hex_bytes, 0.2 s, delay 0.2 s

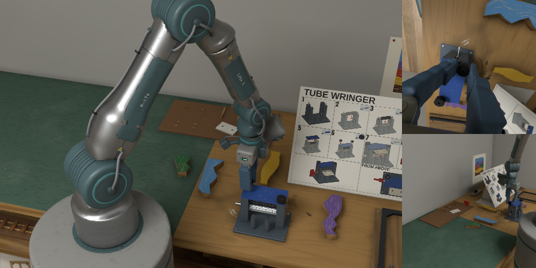R 103 1115 1211, 0 100 0, 35 0 94, 24. Base. Camera 1238, -2 62 79, 100 3 0

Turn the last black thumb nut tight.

7C27E88017F97E4D9BD85800800800
